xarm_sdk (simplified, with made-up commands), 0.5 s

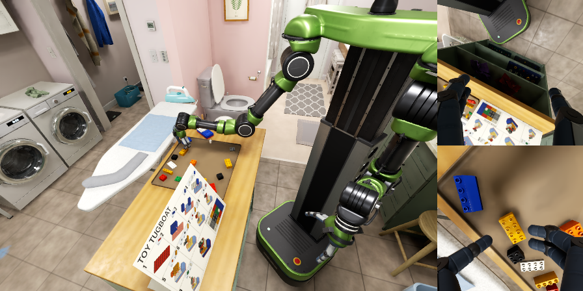R 499 -652 60, 0 0 -100, -17 99 0, 54, tips 0 -36 133, 12 35 134, -12 35 134. L 360 211 164, 4 -40 -92, 56 77 -31, 126, tips 0 75 145, 12 -74 147, -12 -74 147. Base. Camera 787 325 880, -37 -66 -65, -84 54 -6
right.set_servo_cartesian([498.6, -651.6, 59.9, -179.7, 0.0, -170.4])
right.set_gripper_position(362)
right.move_thumb(0.0, -35.8, 133.2)
right.move_index(11.5, 34.9, 133.9)
right.move_middle(-11.5, 35.0, 133.8)
left.set_servo_cartesian([360.2, 210.7, 163.9, -161.5, 14.6, 148.6])
left.set_gripper_position(850)
left.move_thumb(0.0, 75.2, 145.4)
left.move_index(11.5, -74.1, 146.5)
left.move_middle(-11.5, -74.1, 146.5)
base.move(0.0, 0.0, 0.0)

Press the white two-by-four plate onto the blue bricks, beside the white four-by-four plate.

right.set_servo_cartesian([609.3, -584.6, 49.7, -179.2, -0.2, -168.8])
right.set_gripper_position(361)
right.move_thumb(0.0, -36.2, 133.1)
right.move_index(11.5, 34.8, 134.0)
right.move_middle(-11.5, 34.9, 133.9)
left.set_servo_cartesian([360.2, 210.8, 163.7, -161.5, 14.6, 148.6])
base.move(0.0, 0.1, 0.0)
